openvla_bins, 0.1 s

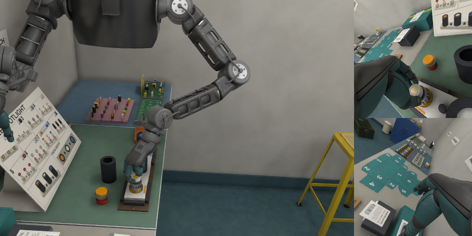R -431 80 769, -5 87 48, -3 48 -88, 96, tips 15 -12 123, 21 106 124, 4 106 125, -13 107 122. L -144 200 1105, -5 87 49, 60 -36 71, 26, tips 15 -25 125, 25 -66 126, 6 -67 125, -10 -43 56. Base. Camera 1626, 5 -87 -48

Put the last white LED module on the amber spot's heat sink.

128 128 128 128 128 128 255 128 128 128 128 128 128 128 128 128 128 128 128 128 130 129 128 128 128 30 128 128 128 128 128 128 128 128 128 128 128 128 128 128 128
